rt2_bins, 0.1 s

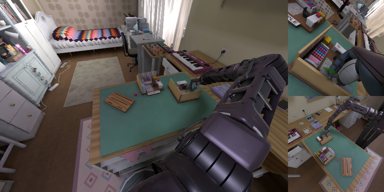R 315 -664 118, -3 1 -100, 90 -44 -3, 8, tips 12 28 104, 20 48 106, 5 49 105, -9 36 47, -19 35 43. Base. Head -38 46. Camera 113 -53 603, 55 -43 -72, -62 -79 0

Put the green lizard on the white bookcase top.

0 128 128 127 128 128 128 255 128 128 128 128 128 128 128 128 128 128 128 128 128 128 128 128 128 128 128 128
